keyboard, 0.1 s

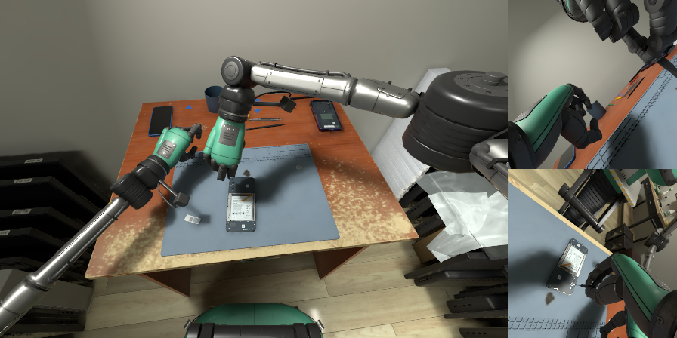R -61 413 310, -18 97 16, -16 14 -98, 1, tips 13 35 124, 21 50 123, 4 52 123, -9 33 67, -19 34 62. L -160 435 427, 24 63 74, -37 76 -53, 11, tips 17 -29 106, 18 -65 108, 7 -44 74, -10 -40 66, -21 -39 60. Base. Head 0 44. Camera 1259, 0 80 60, 100 0 0

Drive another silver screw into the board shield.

R> f1 e2 x1
